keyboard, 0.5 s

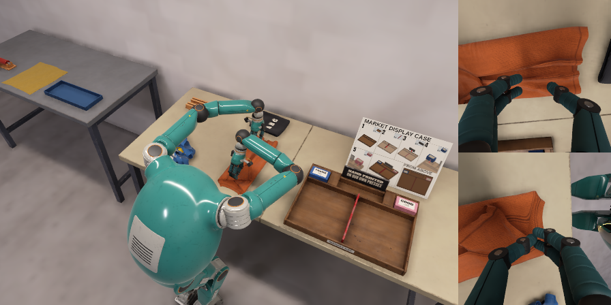R 18 1302 1131, -15 97 -19, -61 -24 -75, 0, tips 0 -4 145, 12 5 146, -12 5 146. L 145 1287 1376, 5 100 -4, 64 0 77, 39, tips 0 29 145, 12 -28 147, -12 -28 147. Base. Camera 2176, -1 71 71, 100 1 0

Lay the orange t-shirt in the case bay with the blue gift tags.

B 0 -55 9.3
